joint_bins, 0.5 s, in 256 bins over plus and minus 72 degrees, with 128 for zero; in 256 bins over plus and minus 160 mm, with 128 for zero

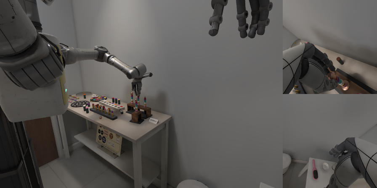R joints 26 126 -6 120 111 -59 34, 500 -454 1338, 0 0 -100, 100 0 0, 104, tips 9 -10 133, 25 112 135, 7 113 135, -11 113 131. L joints 75 63 -91 112 65 -99 153, 618 364 971, 1 -1 -100, -7 -100 1, 20, tips 16 -33 135, 26 -70 136, 7 -68 136, -10 -43 71. Torso joints 783. Base. Camera 169 -697 1298, 39 88 -27, 91 -42 -2

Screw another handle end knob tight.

128 128 128 128 128 128 128 255 128 128 128 128 128 128 128 128 128 128 128 128 128 125 131 122 136 123 138 0 129 119 125 127 134 126 128 133 126 128 128 126 128 128 128 128
